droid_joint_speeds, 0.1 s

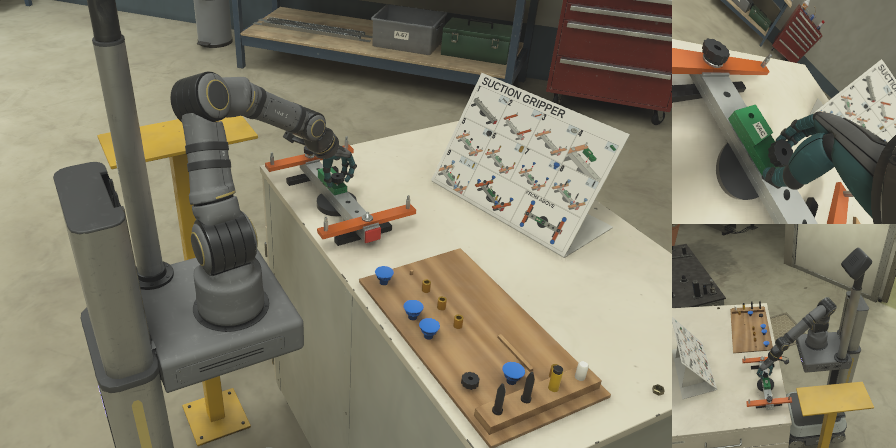R joints -94 28 -61 114 27 20 4, 427 283 979, -2 -1 -100, 96 30 -2, 35, tips 13 16 104, 20 63 105, 5 64 105. Torso joints 577. Base. Camera -215 -1050 1885, 35 74 -57, 90 -43 1

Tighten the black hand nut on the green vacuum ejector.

[2.00, -0.28, 1.83, -0.07, 1.24, 0.21, -2.80, 0.56, 0.000, 0.000, 0.000, 0.000, 0.000, 0.000, 0.000, 0.000, 0.000, 0.000, 0.000, 0.000, 0.00]
